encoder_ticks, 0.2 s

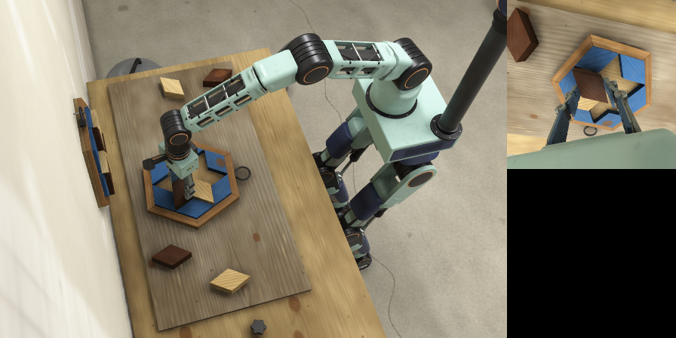R joints -11 57 -9 62 9 60 -24, 671 71 95, 1 -1 -100, 43 -90 1, 54. Torso joints 395. Base. Camera 753 865 1509, -18 -48 -86, -96 27 5
1920,2701,1942,2757,2145,2735,1779,54,395,0,0,2048

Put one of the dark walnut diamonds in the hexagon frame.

1921,2709,1944,2760,2146,2722,1779,44,395,0,0,2048
